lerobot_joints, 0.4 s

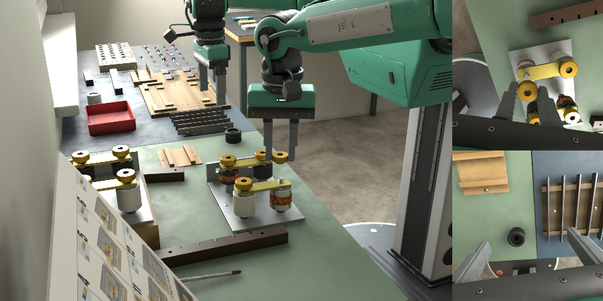R joints 92 40 -88 117 93 -92 77, 497 -134 121, 0 0 -100, 0 -100 0, 110. L joints 119 50 -120 118 102 -75 124, 505 240 121, 1 0 -100, 89 -46 1, 28. Torso joints 488. Base. Camera 879 964 504, -32 -85 -42, -93 37 -3
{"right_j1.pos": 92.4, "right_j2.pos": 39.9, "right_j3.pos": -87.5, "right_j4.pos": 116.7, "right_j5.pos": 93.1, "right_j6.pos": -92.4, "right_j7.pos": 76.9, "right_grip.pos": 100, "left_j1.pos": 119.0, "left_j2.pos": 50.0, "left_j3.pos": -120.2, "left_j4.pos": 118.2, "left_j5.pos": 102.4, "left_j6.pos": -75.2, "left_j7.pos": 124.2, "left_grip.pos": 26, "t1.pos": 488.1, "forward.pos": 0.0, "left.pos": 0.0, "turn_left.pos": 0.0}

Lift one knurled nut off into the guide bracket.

{"right_j1.pos": 92.4, "right_j2.pos": 39.9, "right_j3.pos": -87.5, "right_j4.pos": 116.7, "right_j5.pos": 93.1, "right_j6.pos": -92.4, "right_j7.pos": 76.9, "right_grip.pos": 100, "left_j1.pos": 116.2, "left_j2.pos": 48.3, "left_j3.pos": -115.7, "left_j4.pos": 118.1, "left_j5.pos": 102.3, "left_j6.pos": -77.2, "left_j7.pos": 74.7, "left_grip.pos": 18, "t1.pos": 487.7, "forward.pos": 0.1, "left.pos": -0.1, "turn_left.pos": 0.0}
